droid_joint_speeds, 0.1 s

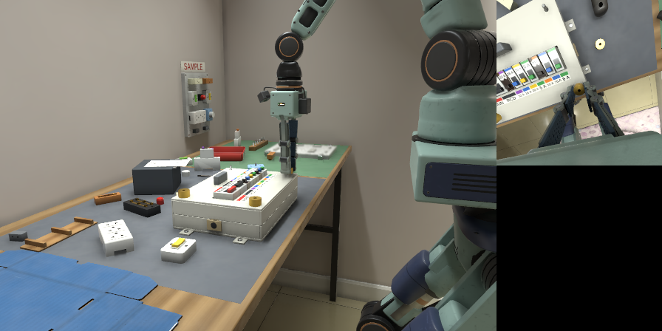R joints 50 25 41 130 -29 34 -161, 380 -86 876, 0 1 -100, -11 -99 0, 23. Torso joints 339. Base. Camera 140 797 1093, 36 -90 -23, -93 -36 -2

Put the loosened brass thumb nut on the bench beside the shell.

[0.05, -0.05, 0.05, 0.00, 0.06, 0.04, -0.06, 0.91, 0.000, 0.000, 0.000, 0.00]
